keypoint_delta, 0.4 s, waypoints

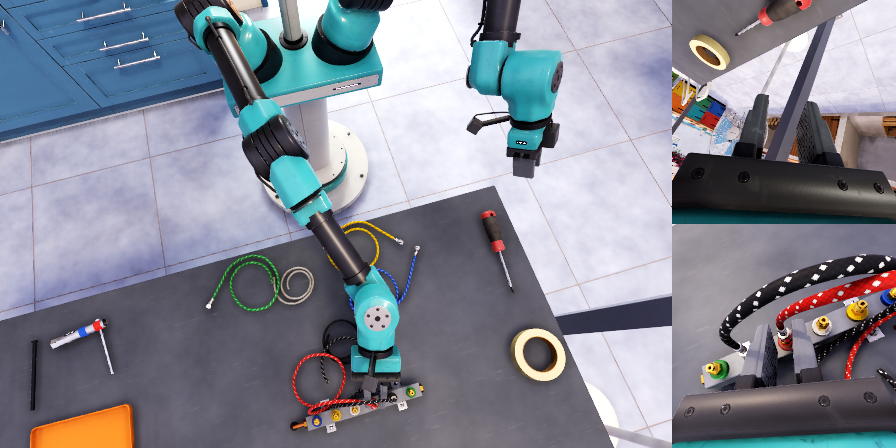R 63 855 -83, 0 49 -87, -100 -1 0, 18. L 375 709 364, 25 85 -46, 55 27 79, 30. Camera 1769, -2 95 32, 100 2 0

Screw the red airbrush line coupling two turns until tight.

R465517498563460501558460479 L500500500
